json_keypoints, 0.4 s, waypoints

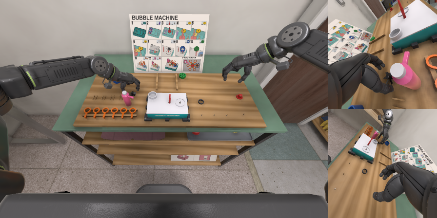R 538 -287 161, 0 0 -100, 36 93 0, 44, tips 12 11 104, 20 68 105, 6 68 106, -8 34 55, -18 33 50. L 575 164 51, 0 0 -100, -50 87 0, 52, tips 13 -6 105, 20 -70 105, 6 -71 105, -8 -33 55, -18 -32 50. Base. Head 0 54. Camera 127 -1 523, 58 0 -82, 0 -100 0
{"right": {"points": [537.9, -287.2, 280.8, 526.5, -316.8, 160.7, 549.7, -257.2, 160.8], "thumb": [12.3, 11.3, 104.0], "index": [20.3, 67.8, 105.2], "middle": [5.8, 68.0, 105.6], "ring": [-8.1, 33.6, 55.0], "little": [-18.2, 33.0, 49.6]}, "left": {"points": [575.3, 164.1, 171.5, 557.3, 195.5, 51.5, 593.4, 133.0, 51.4], "thumb": [13.0, -6.1, 104.9], "index": [20.4, -70.4, 105.5], "middle": [5.7, -71.2, 105.2], "ring": [-8.2, -33.5, 55.4], "little": [-17.7, -32.5, 49.8]}, "base": [0.0, 0.0, 0.000], "head": [0.002, 0.951]}

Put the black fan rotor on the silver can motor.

{"right": {"points": [538.1, -287.1, 280.6, 526.7, -316.7, 160.6, 549.8, -257.3, 160.7], "thumb": [12.2, 11.4, 104.0], "index": [19.9, 67.4, 105.5], "ring": [-8.1, 33.8, 54.4], "little": [-17.9, 33.0, 49.0]}, "left": {"points": [575.4, 164.8, 150.0, 559.9, 191.5, 30.0, 591.0, 138.6, 29.9], "thumb": [13.0, -10.2, 104.9], "index": [20.4, -62.9, 105.5], "middle": [5.7, -63.7, 105.2], "little": [-17.5, -32.4, 49.8]}, "base": [0.2, 0.1, 0.001]}
